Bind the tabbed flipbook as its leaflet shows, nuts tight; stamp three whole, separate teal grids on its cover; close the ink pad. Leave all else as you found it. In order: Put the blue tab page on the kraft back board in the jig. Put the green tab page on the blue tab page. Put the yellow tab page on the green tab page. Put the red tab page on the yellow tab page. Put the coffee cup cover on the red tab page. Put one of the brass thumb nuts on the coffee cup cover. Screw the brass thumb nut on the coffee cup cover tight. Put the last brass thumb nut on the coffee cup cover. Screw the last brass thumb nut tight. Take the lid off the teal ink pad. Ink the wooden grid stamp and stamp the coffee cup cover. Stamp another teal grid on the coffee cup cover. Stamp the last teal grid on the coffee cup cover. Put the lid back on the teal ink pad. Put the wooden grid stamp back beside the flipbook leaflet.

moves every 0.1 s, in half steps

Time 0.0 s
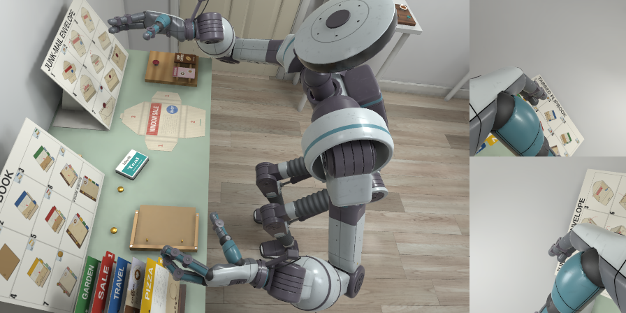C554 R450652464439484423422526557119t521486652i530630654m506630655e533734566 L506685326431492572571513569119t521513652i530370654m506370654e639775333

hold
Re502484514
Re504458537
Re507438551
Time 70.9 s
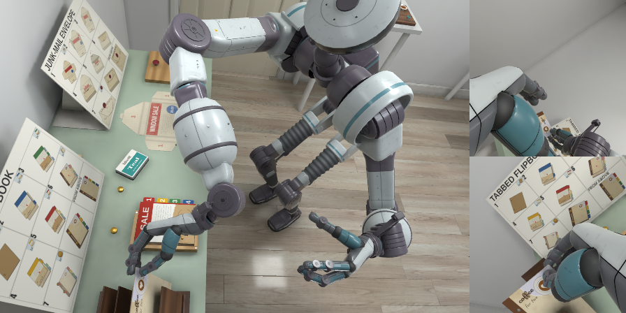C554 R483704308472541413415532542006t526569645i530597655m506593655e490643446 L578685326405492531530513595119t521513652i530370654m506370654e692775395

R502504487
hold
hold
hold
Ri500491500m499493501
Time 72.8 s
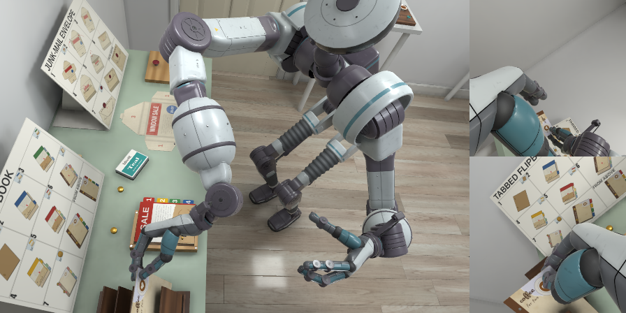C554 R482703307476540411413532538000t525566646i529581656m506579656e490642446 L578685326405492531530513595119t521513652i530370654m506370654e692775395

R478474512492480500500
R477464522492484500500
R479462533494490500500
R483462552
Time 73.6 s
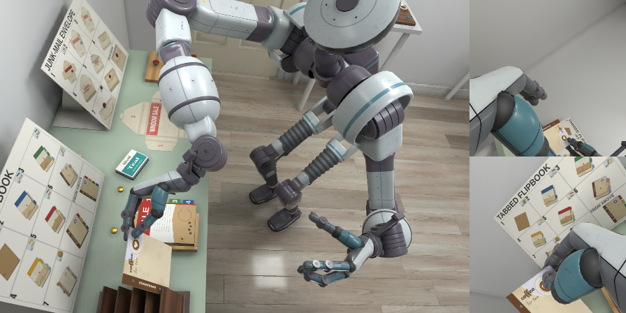C554 R476692330485535408410534528000t525566646i529581656m506578656e478634472 L578685326405492531530513595119t521513652i530370654m506370654e692775395

R488494604500500494500e473482600
R490504589506502483500
R489512573511506471500
R491520558513508458500
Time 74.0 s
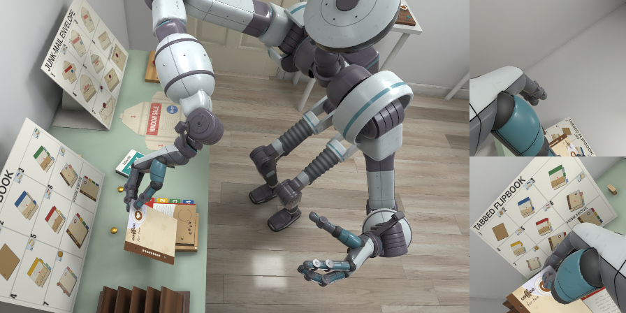C554 R473693347487541410417545532000t525566646i529581656m506578656e473632489 L578685326405492531530513595119t521513652i530370654m506370654e692775395

R490526553514508451500e488504555
R490528551517508448500e490506548
R491528549517508448500e492508541
R491528549519508447500
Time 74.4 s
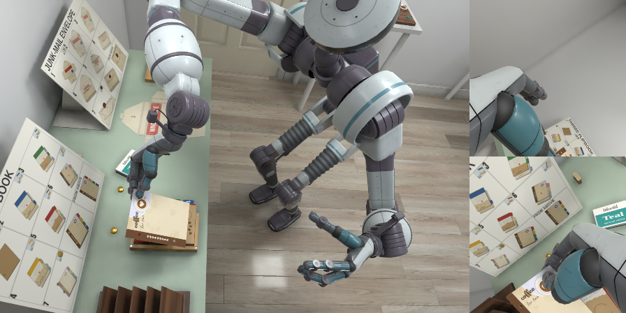C554 R472699358498553415439566543000t525566646i529581656m506578656e471633500 L578685326405492531530513595119t521513652i530370654m506370654e692775395

R490530548517510445500
R488530549516510447500
R490532548516508447500
R491530546516506450500
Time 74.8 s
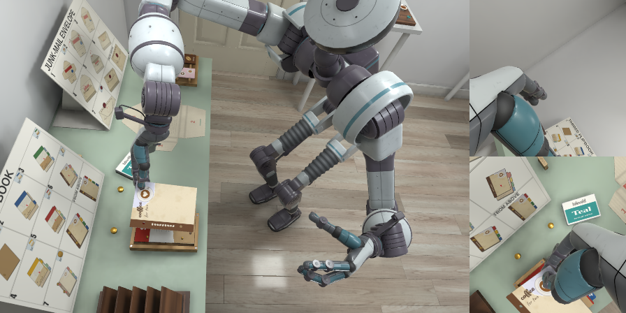C554 R471705368513560421468578554000t525566646i529581656m506578656e468640507 L578685326405492531530513595119t521513652i530370654m506370654e692775395

R492536541514506454500e490540518
R492546529511504468500e491536511
R495558515506502480500e493534504
R498550504503500492500
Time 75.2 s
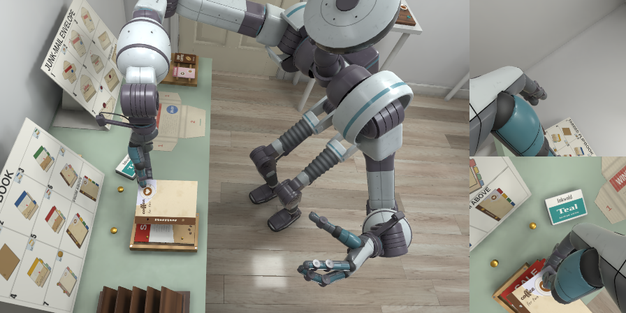C554 R470715373522561424486579559000t525566646i529581656m506578656e466647510 L577685326405492531530513595119t521513652i530370654m506370654e692774395

R500542503
R500518500
hold
hold
hold
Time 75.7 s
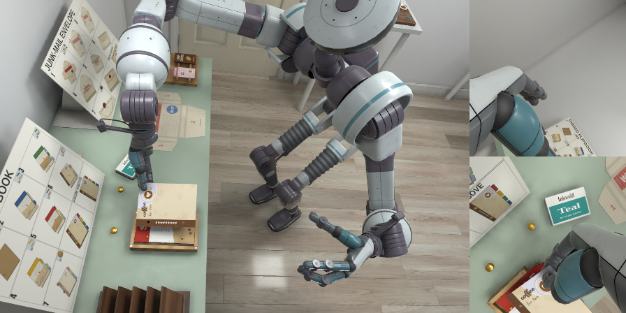C554 R470718374523562425486579560000t525566646i529581656m506578656e466650510 L578685326405492531530513595119t521513652i530370654m506370654e692775395

R502502490500500503500
R502504479498500507500
R504508466498498513500
R504512461498496516500
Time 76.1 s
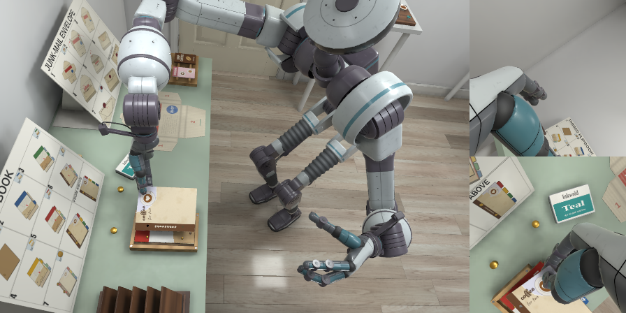C554 R470719370520562424482579559000t525566646i529581656m506578656e466650506 L577685326405492531530513595119t521513652i530370654m506370654e692775395

R505514468498498513500
R503516480498500507500
R499516493
R499516499
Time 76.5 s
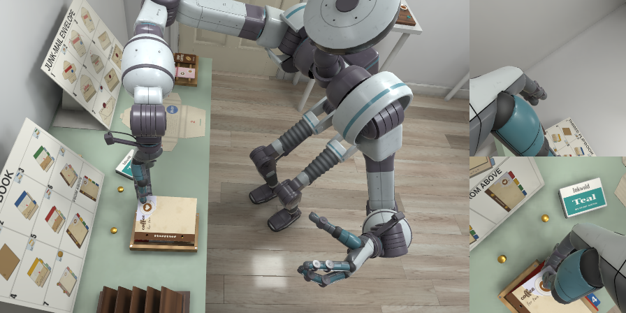C554 R471722365518562424477578558000t525566646i529581656m506578656e466650502 L578685326405492531530513595119t521513652i530370654m506370654e692775395

R500514500
R501510499
R500504500
hold
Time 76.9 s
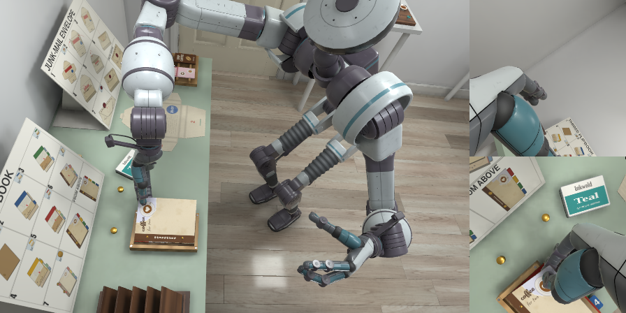C554 R471725365518562424477578558000t525566646i529581656m506578656e466651501 L578685326405492531530513595119t521513652i530370654m506370654e692775395

hold
hold
Rt500501500i500509500m500507499
Rt500501501i499509500m501507499
Rt500502500i499509500m501507499
